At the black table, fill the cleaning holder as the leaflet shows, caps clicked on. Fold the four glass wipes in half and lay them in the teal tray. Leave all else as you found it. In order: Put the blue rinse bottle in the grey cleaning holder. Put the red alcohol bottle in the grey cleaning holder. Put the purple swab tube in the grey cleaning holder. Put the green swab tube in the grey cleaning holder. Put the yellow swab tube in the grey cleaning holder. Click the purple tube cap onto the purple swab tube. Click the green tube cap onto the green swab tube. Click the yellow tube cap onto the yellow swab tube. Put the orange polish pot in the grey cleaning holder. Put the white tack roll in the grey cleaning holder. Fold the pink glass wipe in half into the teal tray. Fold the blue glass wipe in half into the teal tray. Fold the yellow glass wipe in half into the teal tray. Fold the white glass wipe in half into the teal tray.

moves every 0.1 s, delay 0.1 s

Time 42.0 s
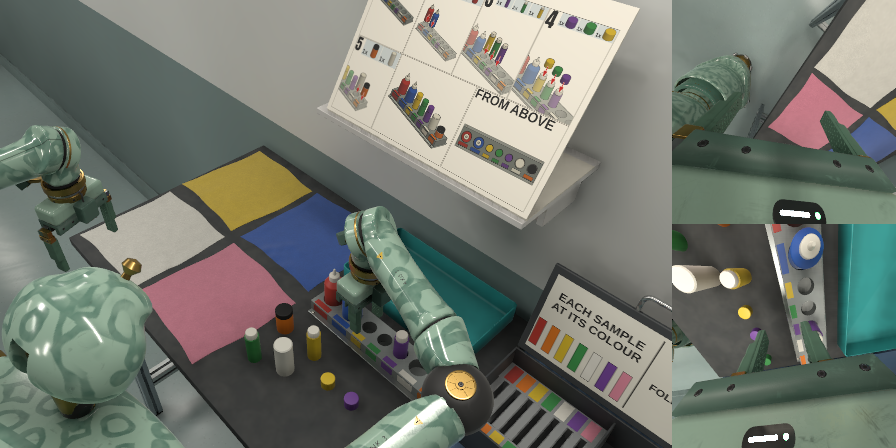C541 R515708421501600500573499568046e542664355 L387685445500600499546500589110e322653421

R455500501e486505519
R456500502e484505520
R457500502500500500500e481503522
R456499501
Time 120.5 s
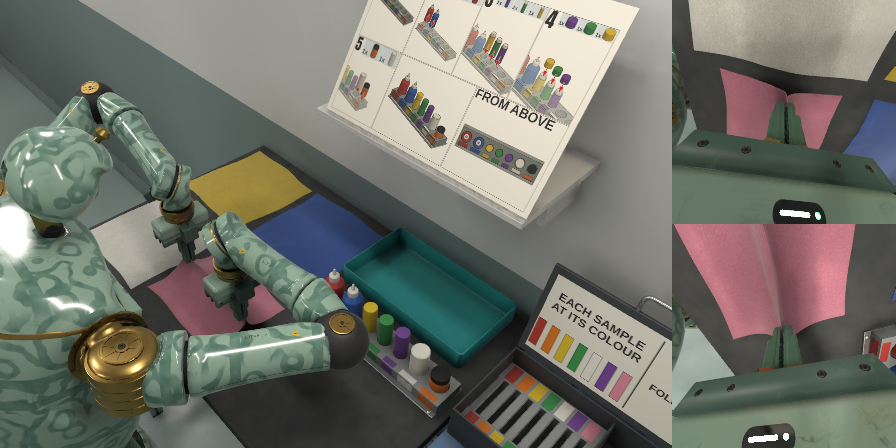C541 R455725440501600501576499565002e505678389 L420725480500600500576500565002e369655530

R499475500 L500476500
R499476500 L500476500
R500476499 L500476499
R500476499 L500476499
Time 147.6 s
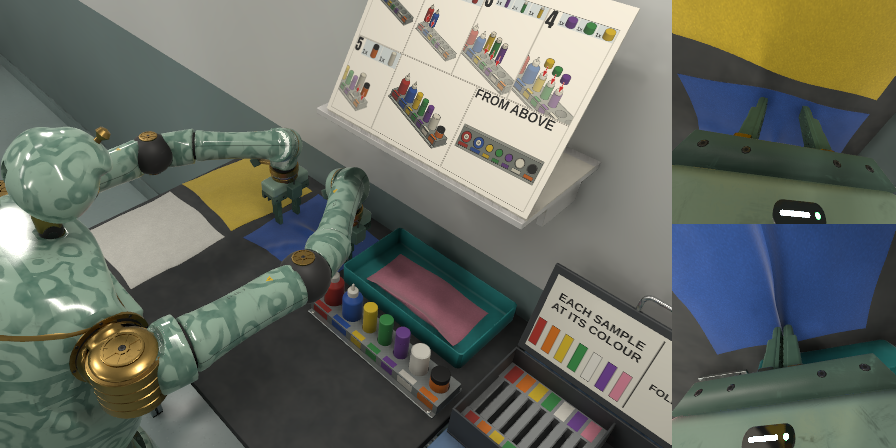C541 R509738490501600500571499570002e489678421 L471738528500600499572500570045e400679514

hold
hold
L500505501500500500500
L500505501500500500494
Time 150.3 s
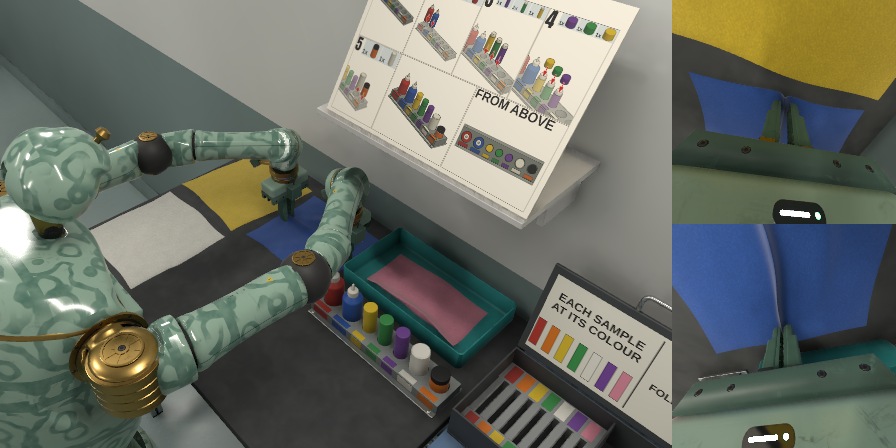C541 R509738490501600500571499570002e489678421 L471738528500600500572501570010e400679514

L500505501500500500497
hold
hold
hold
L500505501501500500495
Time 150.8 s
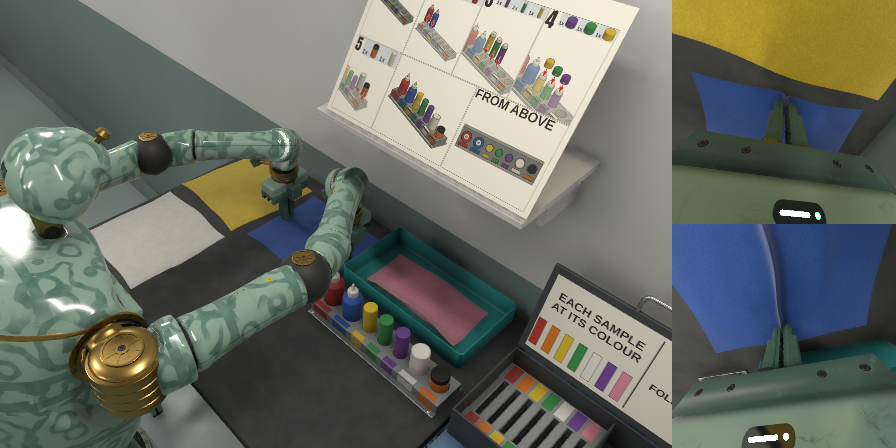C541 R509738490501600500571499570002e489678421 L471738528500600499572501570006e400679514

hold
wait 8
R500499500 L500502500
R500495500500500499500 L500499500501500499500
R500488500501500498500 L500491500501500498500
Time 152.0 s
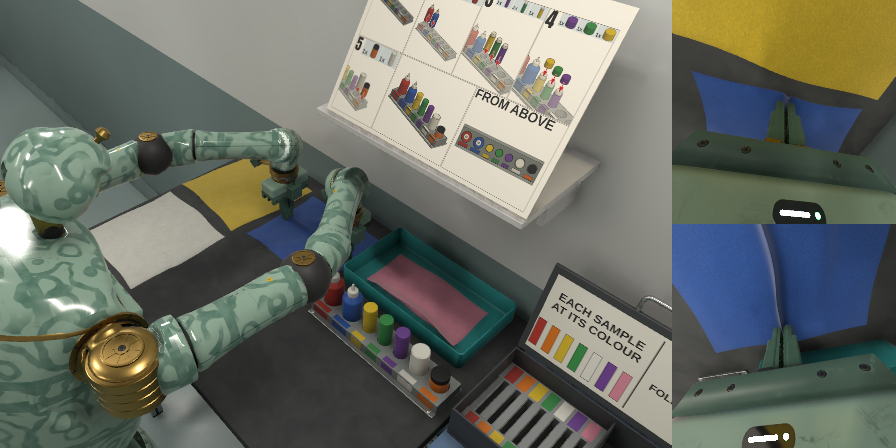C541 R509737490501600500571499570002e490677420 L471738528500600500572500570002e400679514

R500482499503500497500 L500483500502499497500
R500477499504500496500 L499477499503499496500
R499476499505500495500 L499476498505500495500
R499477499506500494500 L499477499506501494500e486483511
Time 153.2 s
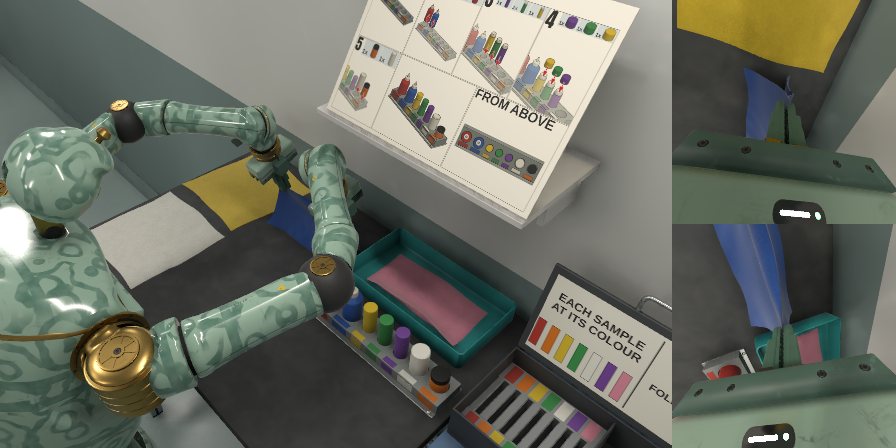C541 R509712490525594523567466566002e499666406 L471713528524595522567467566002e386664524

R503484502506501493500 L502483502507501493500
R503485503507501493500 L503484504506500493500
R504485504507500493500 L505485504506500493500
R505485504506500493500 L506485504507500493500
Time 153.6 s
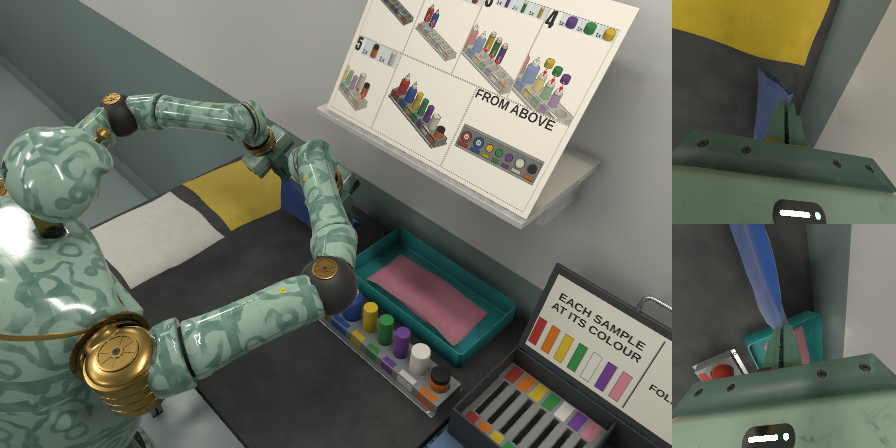C541 R510705492535588532563453561002e500664403 L473706529533589532564454562002e383661525

R505486504506500493500 L506485505507500493500
R505487505507500493500 L505486506507501493500
R505487505507501493500 L505486505507501493500
R504487504506501494500 L505487504506501493500
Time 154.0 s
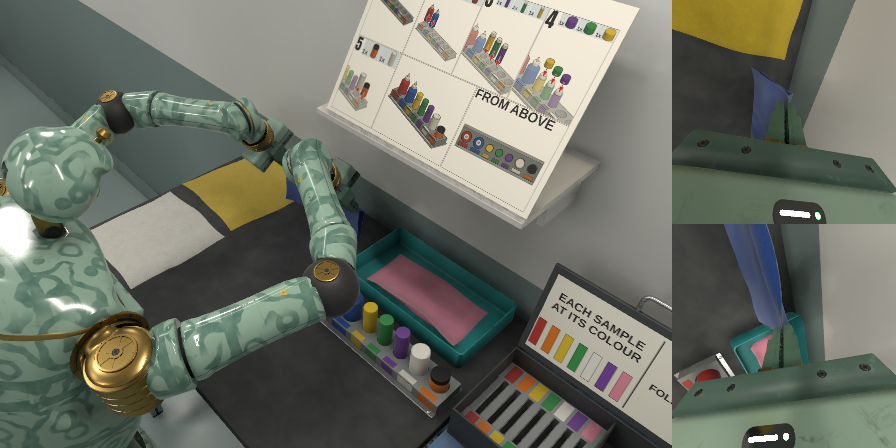C541 R513698494544579542557439555002e501663400 L476699532543580542558440555002e381660526

R504489503505500494500 L505489504505500494500
R503492502503500496500 L503492503503500496500
R501495501502500498500 L501495501502500498500
R500497501 L500497501502500499500
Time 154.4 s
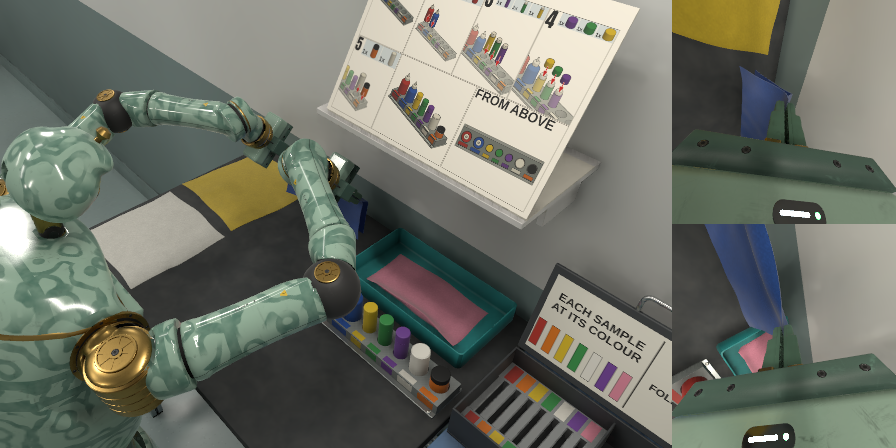C541 R514694496550574546553432551002e501662400 L477694534549574546553433551002e380660526

L500499500
hold
hold
hold
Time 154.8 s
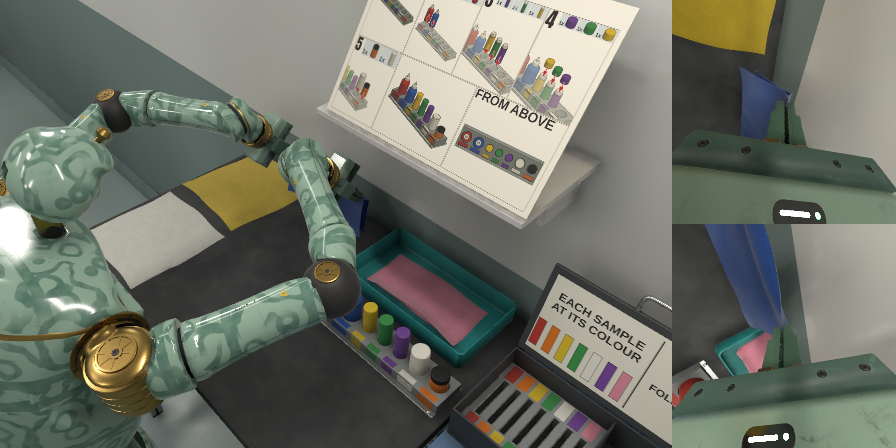C541 R514694496550573547553432551002e501662400 L478694534549573547553432550002e380660526

hold
hold
R499500500 L499499500
hold
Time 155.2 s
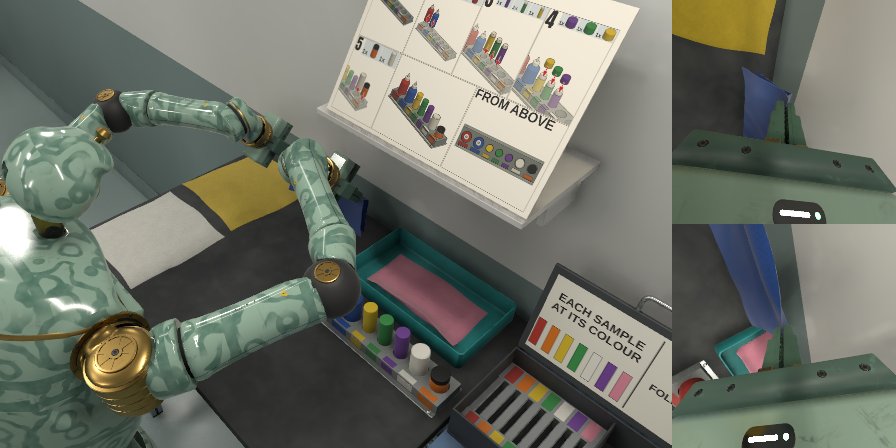C541 R514694496550573547553432551002e501662400 L478694534549573547553432550002e380660526

hold
hold
hold
hold
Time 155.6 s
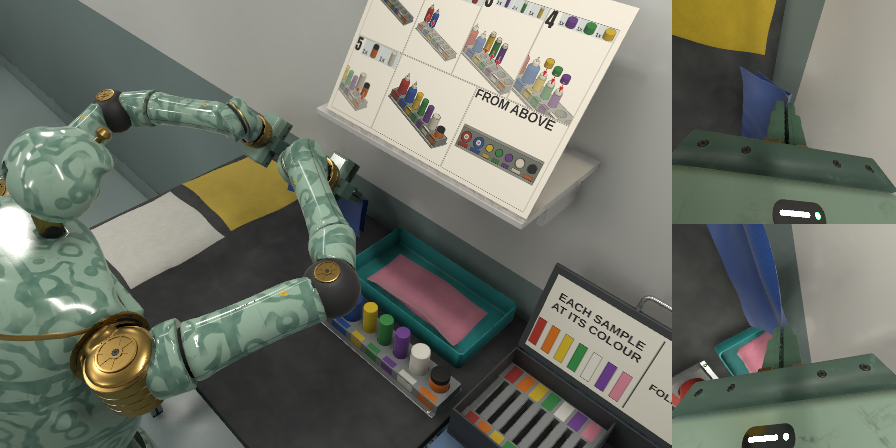C541 R514694496550573547553432551002e501662400 L478694534549573547553432550002e380660526

hold
B500498500
B500491500
B500480500
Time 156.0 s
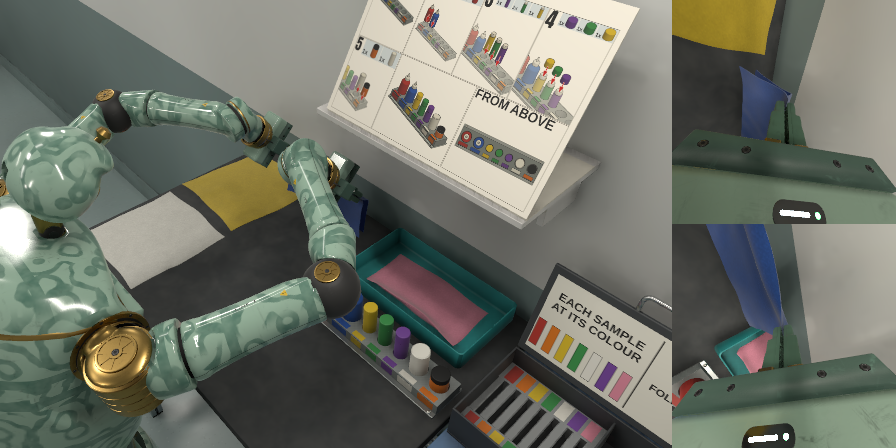C541 R515694496550573547553432551002e502662399 L478694534549573547553432550002e381660525

B500468500
L501499497500500500500 B500459500
B500452500
B500445499
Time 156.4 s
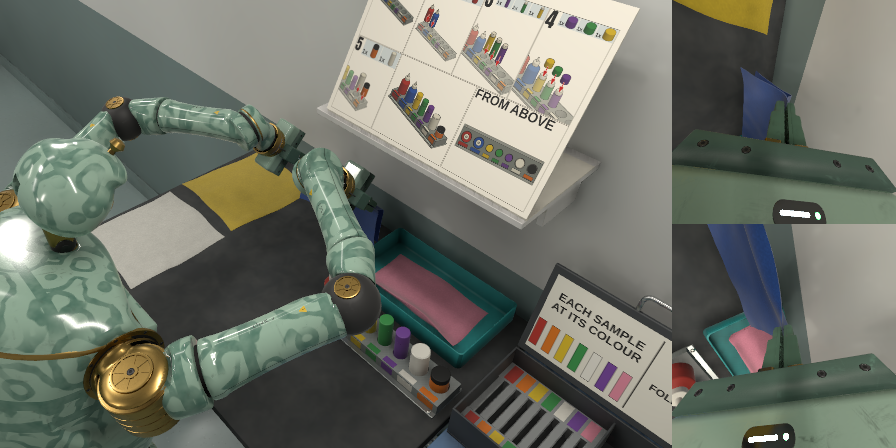C541 R526694484550573547553432551002e514662386 L489694522549573547553432551002e393660513

B500440499
B501438500
B501437500
B500439500
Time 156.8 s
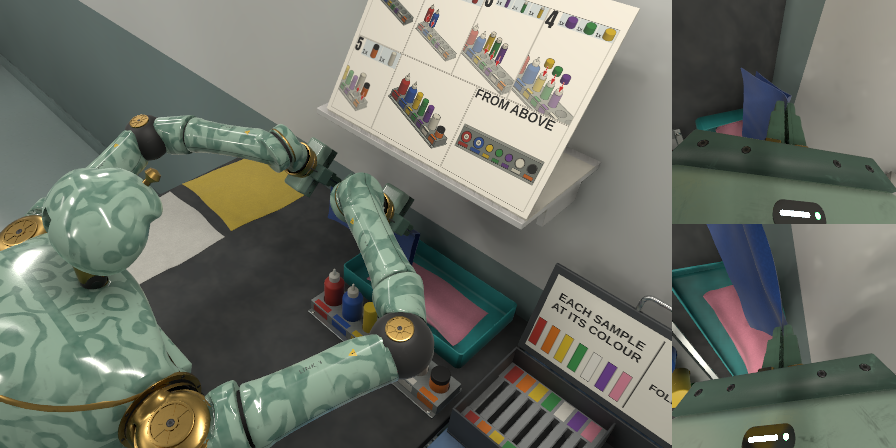C541 R544694465550573547553432550002e533662366 L508694503549573547553432550002e412660493

B500441500
B500448499
B500454500
B500463500
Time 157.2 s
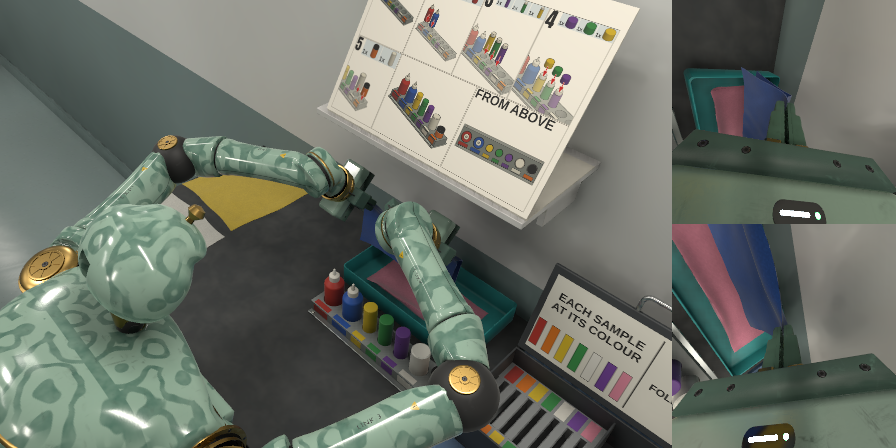C541 R562694447550573547553432550002e549662349 L525694485549573547553432550002e429660476

L498499501 B500473500
B500484500
hold
hold
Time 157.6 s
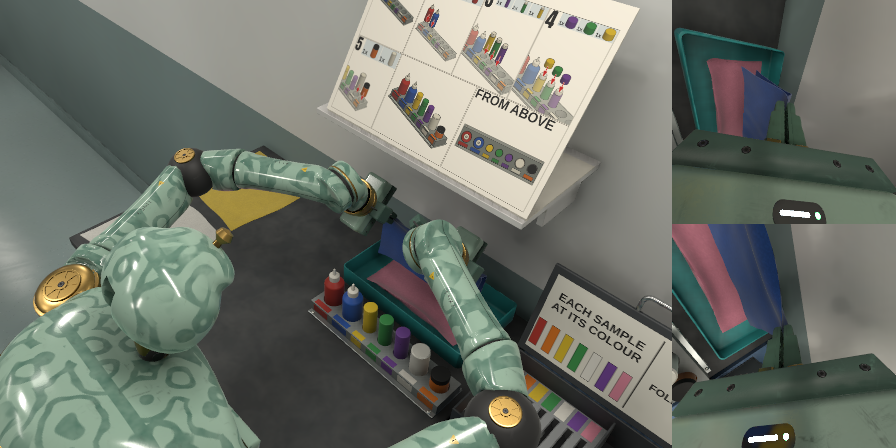C541 R569694439550573547553432550002e555662344 L532694477549573547553432550002e434660470

hold
hold
hold
hold
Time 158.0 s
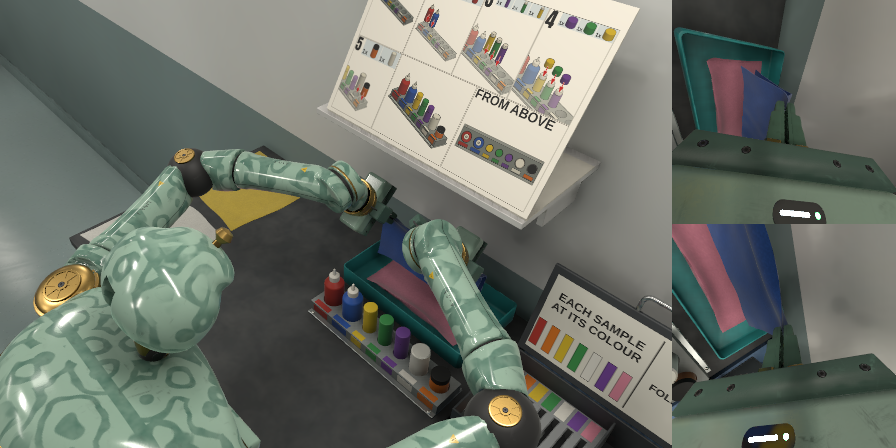C541 R568694440550573547553432550002e555662344 L532694478549573547553432551002e434660471

hold
hold
hold
hold
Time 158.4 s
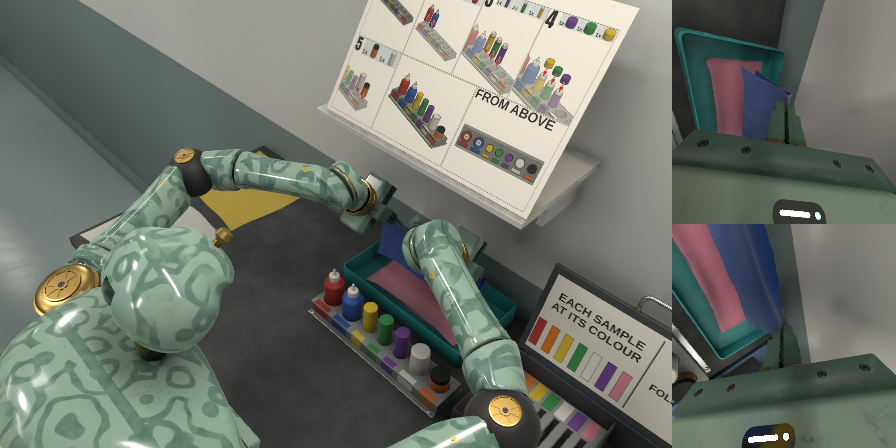C541 R568694440550573547553432550002e555662344 L531694478549573547553432551002e434660471

hold
R501499501 L501499501
R503500503 L503500502
R505501505 L505501505
R507502507500500500500 L508502508500500500500
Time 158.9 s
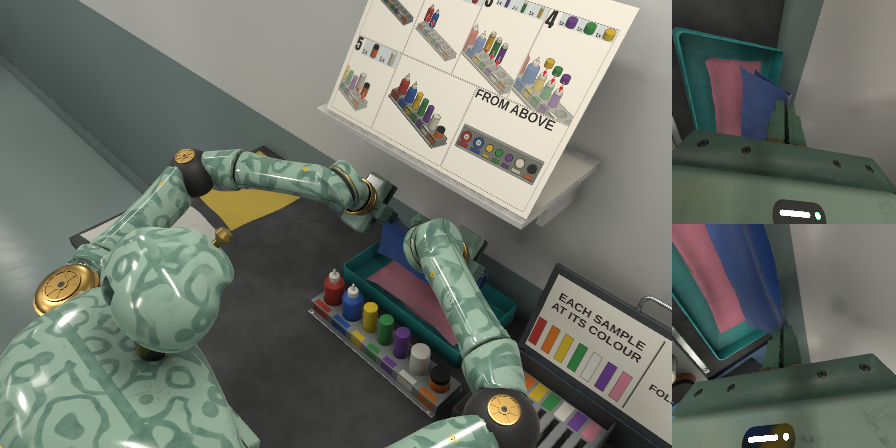C541 R569694441550573547553432550002e554662344 L532694478549573547553432550002e435660470

R510502510 L510502510
R512502512500500501500 L511502511500500500500
R512502512 L512502512499500500500
R511502512500499500500 L512502512499500501500
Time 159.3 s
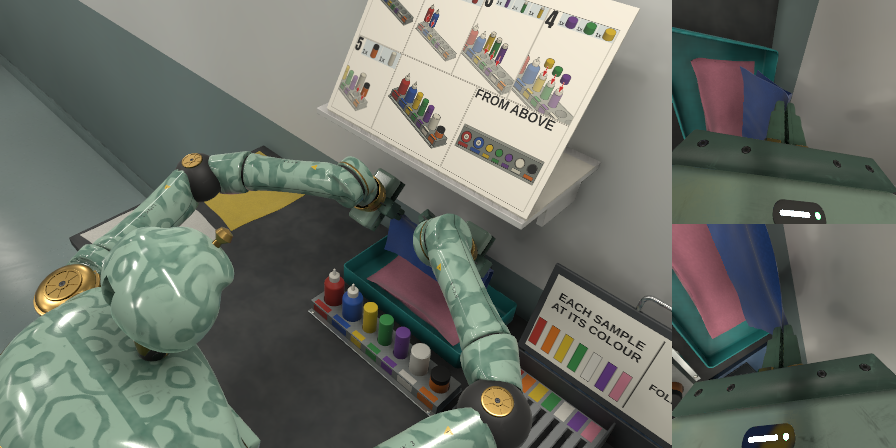C541 R573696445549574546554433551002e553664348 L536696483549574546554433551002e438662469

R511504512499500500500 L512504512
R511506511499500501500 L511505511500500501500
R510508510499500502500 L510508510499500501500
R508510508498500502500 L509510508498500502500
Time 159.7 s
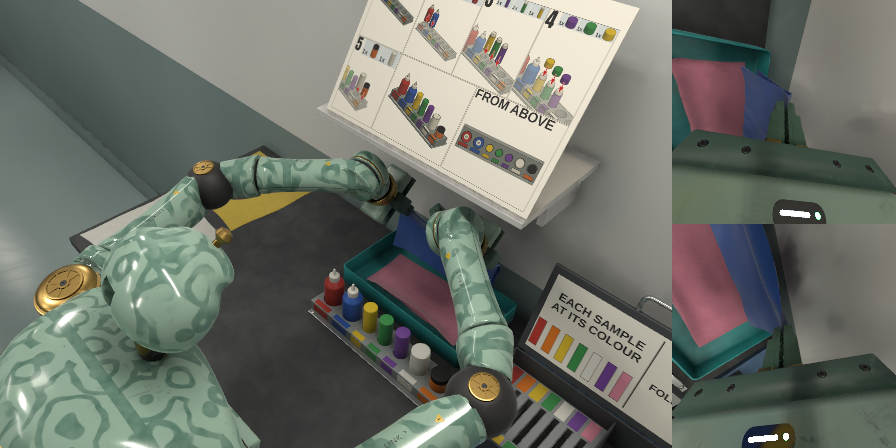C541 R579698451547576545555435552002e549666356 L542699489547576545555435552002e445665465

R507513507497500503500 L507513507497500503500
R505515505497500503500 L505514505497499503500
R501515501497500503500 L501514501497499503500
R497515496496500504500 L497515497497500504500
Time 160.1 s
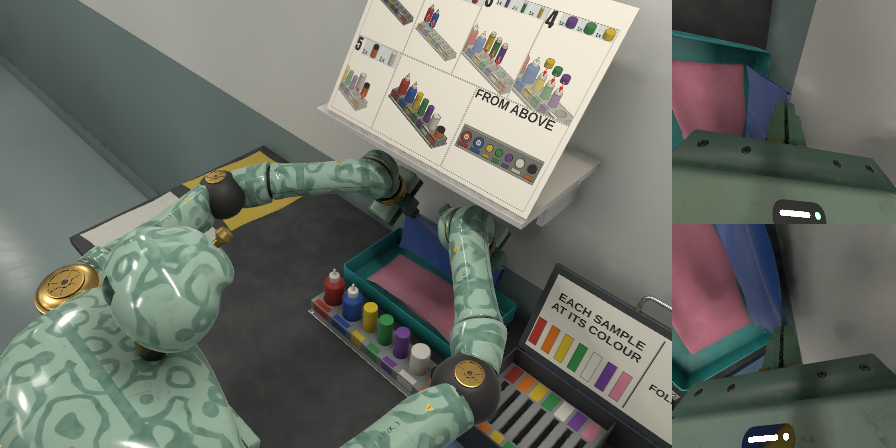C541 R582705454544580541558440556002e546668361 L545705492543581541558441556002e450668462

R492512492496500504500 L492513493497500504500
R488511490497500504500 L489511490496500504500
R488511489496500504500 L487511489496500504500
R488511489496500505500 L488511488496500505500
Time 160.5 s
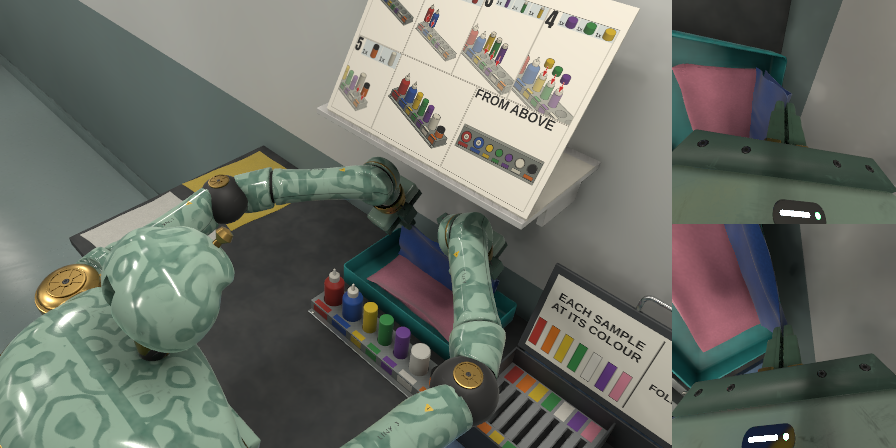C541 R579711451539585536561447559002e547670359 L542711489538585536561447559002e448670463

R488511489496500505500 L488512489495500505500
R489512489495500505500 L488512490495500505500
R489512489495500506500 L488512490495500505500
R488513490495500506500 L489513489495500506500
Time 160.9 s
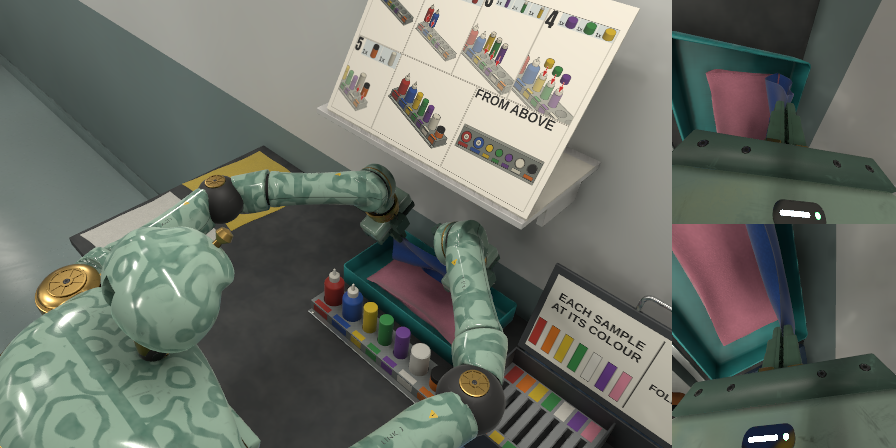C541 R574716446532590530565456562002e548671357 L537717484532590530565456562002e446672465

R489513490495500505500 L490513490495500506500e502500499
R490513491495500505500 L490513491495500506500
R490512491495500506500 L490513491495500506500
R490513492494500506500 L491514491495500506500
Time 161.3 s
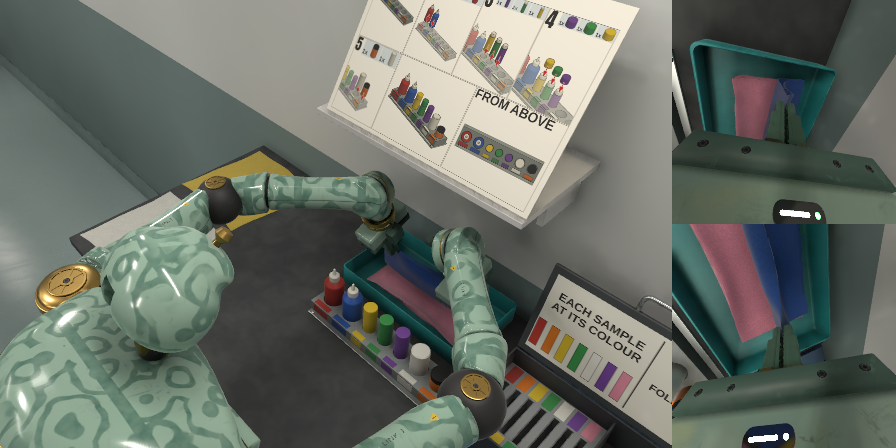C541 R569722442525594523568465565002e549672357 L532723480524594523568466565002e446673464

R491513492494500506500 L491513492495500505500
R492513492495500505500 L491513492495500505500
R492513491495500505500 L491513492494500506500
R492513492495500506500 L492513492495500506500
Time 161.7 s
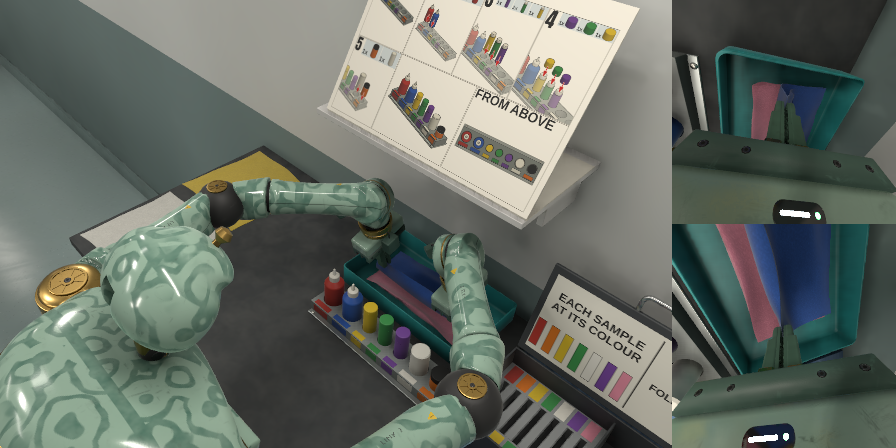C541 R566729438517597515570477567002e548674358 L529729476516597516571477567002e447675464

R492511493496500506500 L493511494496500505500
R493509494496500504500 L493510494496500504500
R495506496497500503500 L495507495497500503500
R497504497498500502500 L497504498498500502500
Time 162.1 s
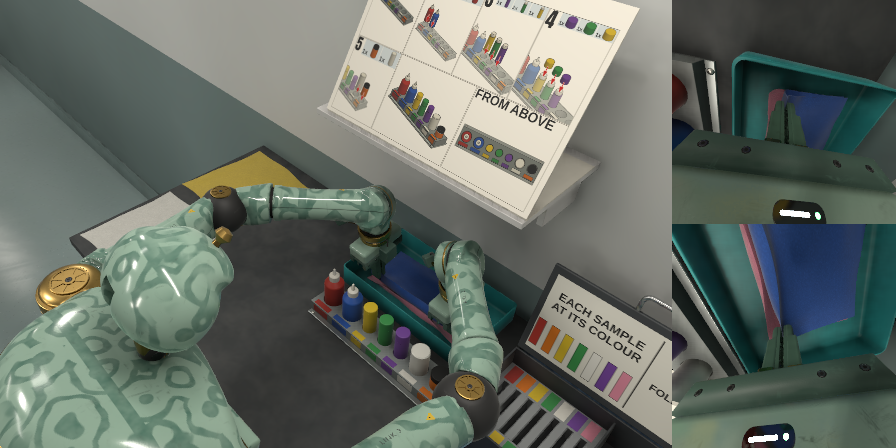C541 R563733436511599510572486568002e547676359 L526734473510599510572486568002e448677463

hold
hold
hold
hold
hold
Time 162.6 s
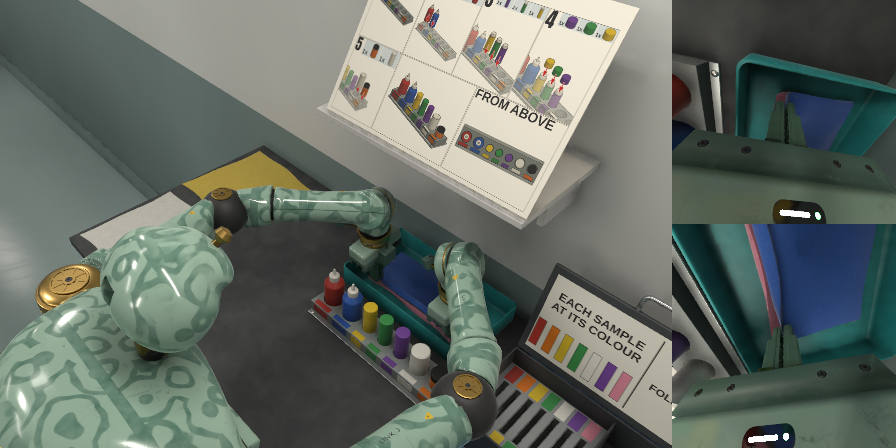C541 R563734435509599508572488568002e547676359 L526735473509599508572488568002e448678463

R500499499 L500499499
L500499498
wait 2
L500499500
R500500500500500500510 L500499500500500500510
R500500500500500500508 L500499499500500500508
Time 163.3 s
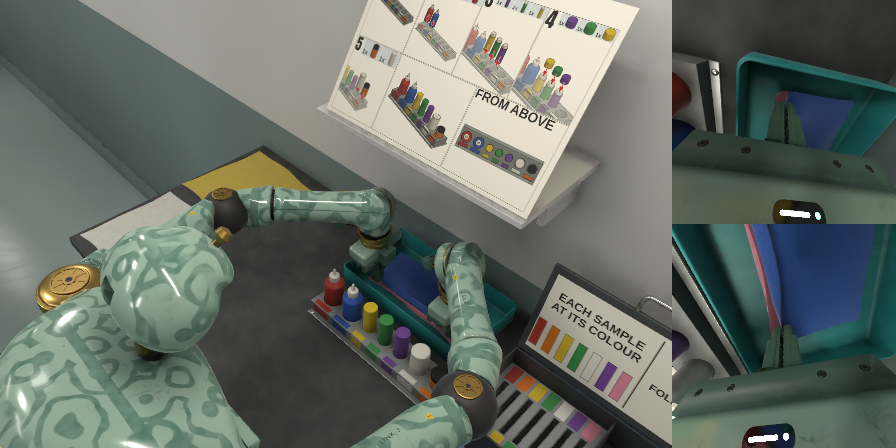C541 R563734435509599508572488568002e547676359 L526735473509599508572488568002e448678463

hold
hold
R499499499500500500508 L499499500500500500510
hold
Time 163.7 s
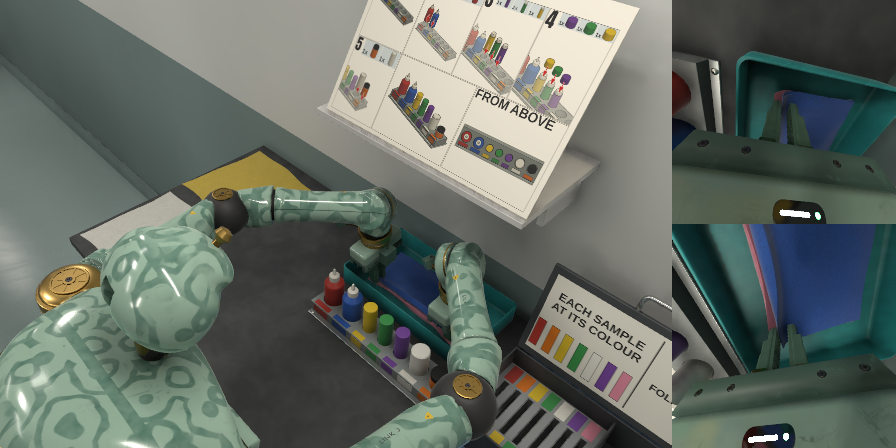C541 R563735435509599508572488568012e547676359 L526735473509599508572488568010e449678463

hold
hold
R500499500500500500506 L500500499500500500506
hold
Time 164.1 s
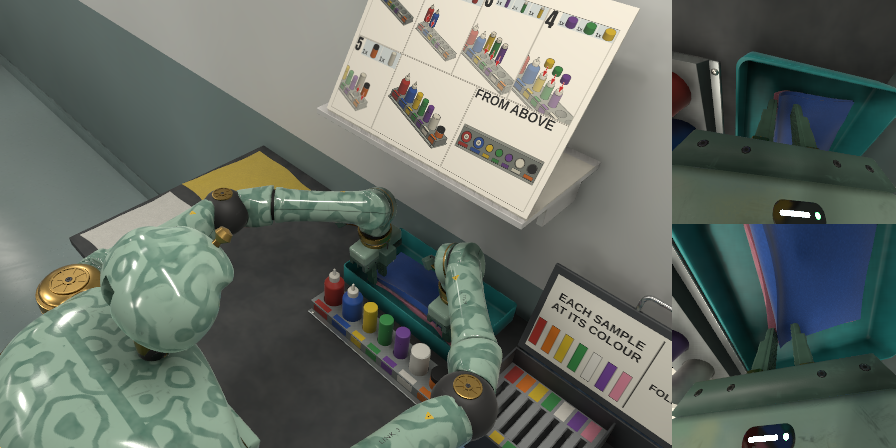C541 R563735435509599508572488568026e547676359 L526735473508599508572489568026e449678463

L499499500
hold
hold
hold
R499496499 L500497499
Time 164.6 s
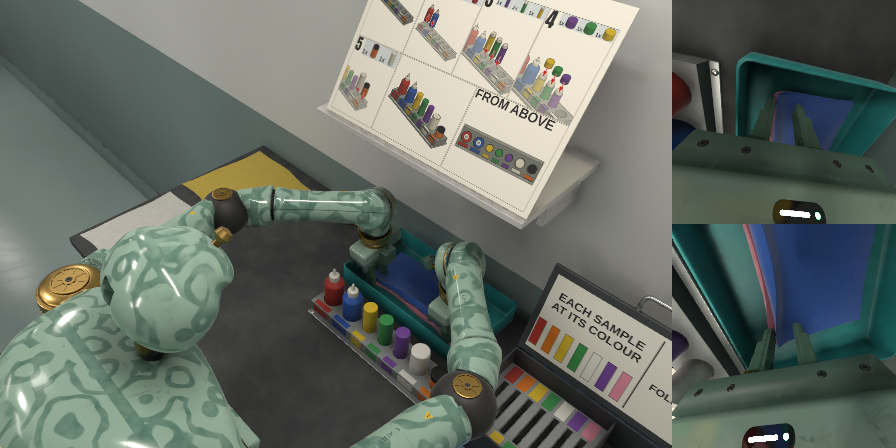C541 R563735435509599508572488568026e547676359 L526735473508599508572489568026e448678463

R499492499501500499503 L500493499501500500503
R500487499 L499487499501500499500
R500482499501500499507 L499482499501500499507
R498478499502500497500 L498478499502499497500
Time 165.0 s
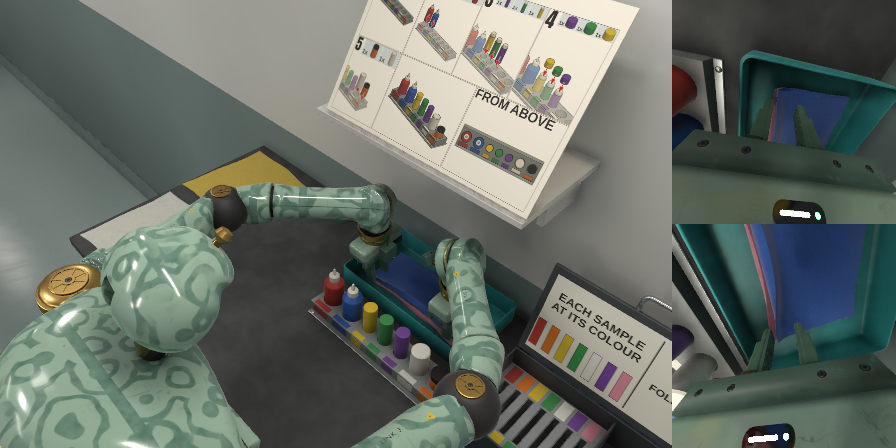C541 R563729435510599509572486568036e548673358 L526730473509599509572487568036e448675463

R498476498504500495507 L498476498504500495507
R497478497504500495500e507494489 L497478498505500495500
R498482498504500496503e505496491 L498482498504500496500
R499488499503500497500 L499489498502500498500
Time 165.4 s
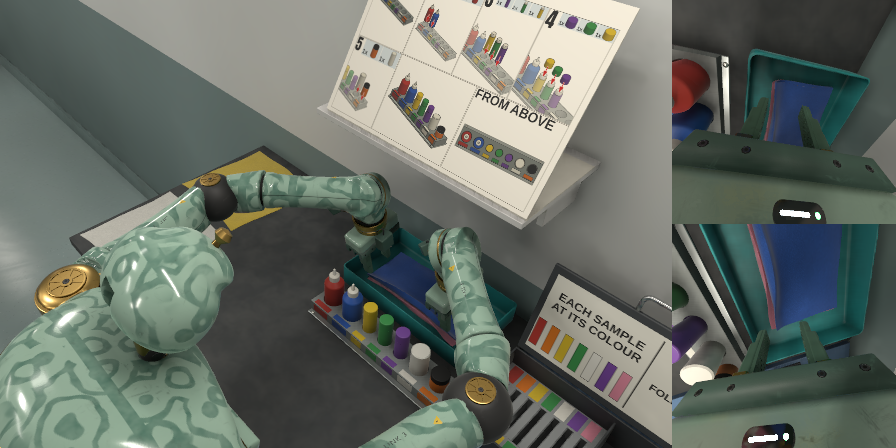C541 R562720434517597515570477567046e551670354 L525721472516597516571478567043e443670467

R499492499 L499492499501500498500
L499496500501500499500
R499498500 L499498500500500500503
hold
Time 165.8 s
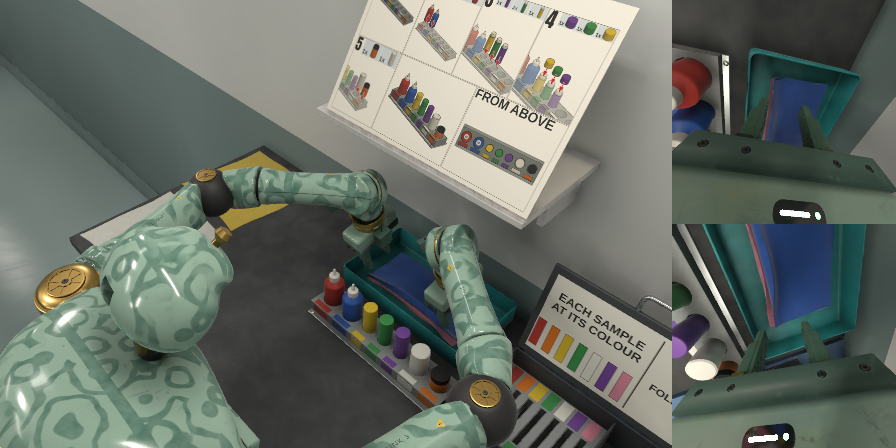C541 R562718434518597516570476567046e551669353 L525718472518597517570476567046e442669467

hold
hold
R500500500
hold
hold
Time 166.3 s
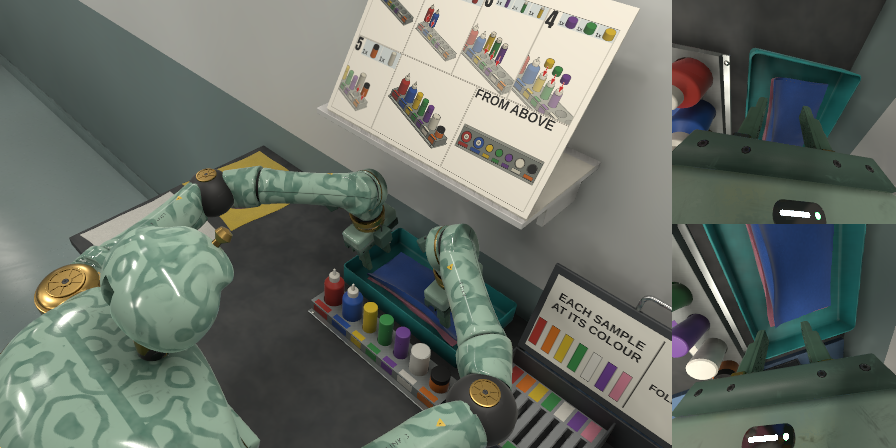C541 R562718434518597516570476567046e551669353 L525718472518597516570476567046e442669467

hold
B500501500
B500506500
B500514500
B500522500
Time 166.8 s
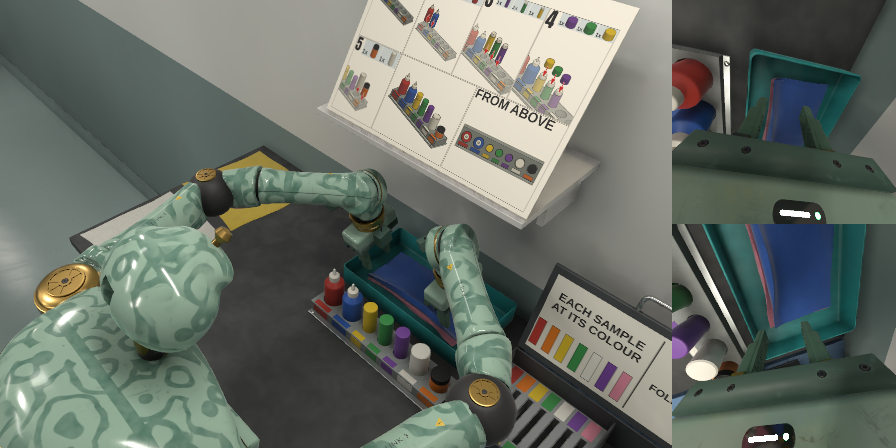C541 R561718435518597516570476567046e549669355 L524718473517597517570476567046e440669469

B500529500
B500535500
B500541500
B500547500
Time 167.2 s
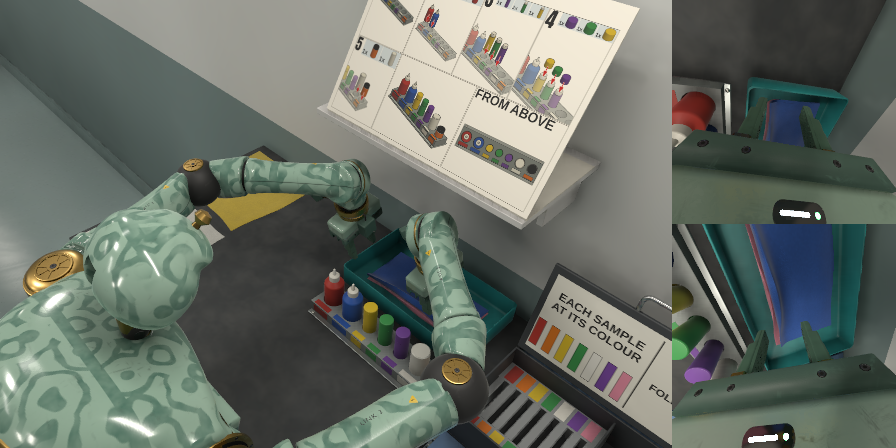C541 R551718445518597516570476567046e538669366 L514718483517597517570476567046e430669480

B500552500
B500558501
B501562501
B501565500
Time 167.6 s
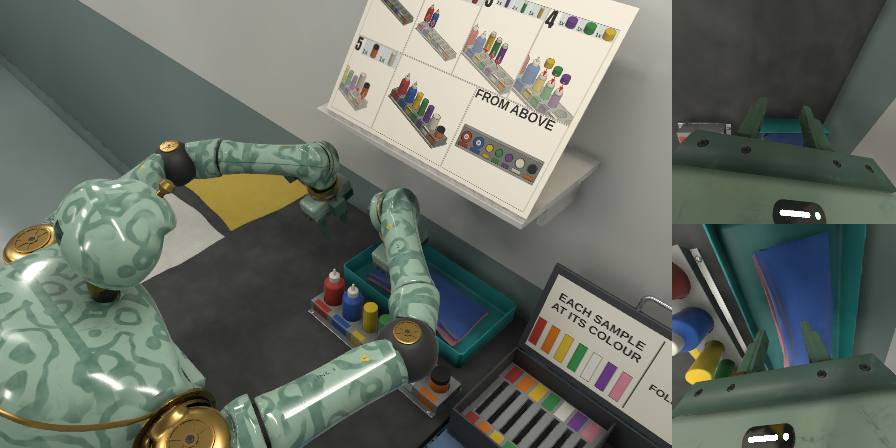C541 R534718463518597516570476567046e521669385 L497718501517597517570476567046e412669498

L500500500 B500568500
B500569500
B500570501
B500569501
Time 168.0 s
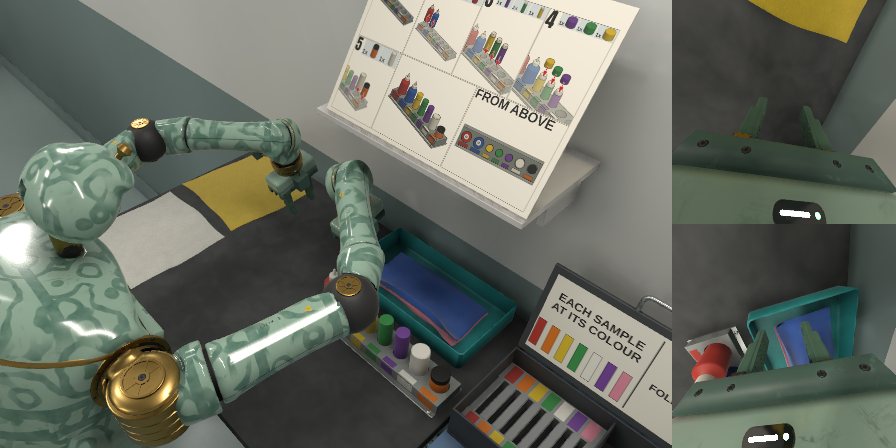C541 R513718485518597516570476567046e500669407 L476718523518597516570476567046e391669520

B500570500
B500568500
B500566500
B500562501
